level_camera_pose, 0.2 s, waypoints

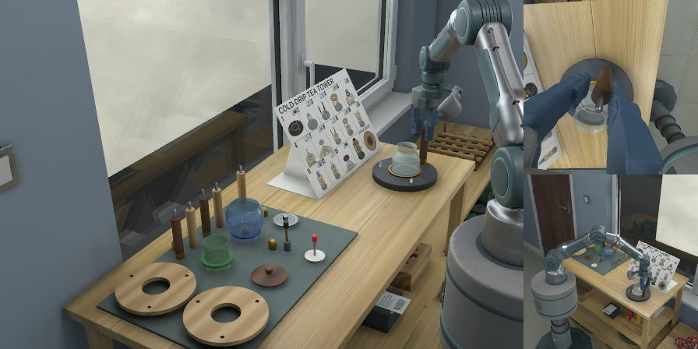R 480 823 1799, 0 100 1, 62 1 -78, 31. Base. Camera 946, -2 46 89, 100 4 0
R620706700500600501562501422031 B500500500

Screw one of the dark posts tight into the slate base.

R620706700500600501569500428000 B501501500
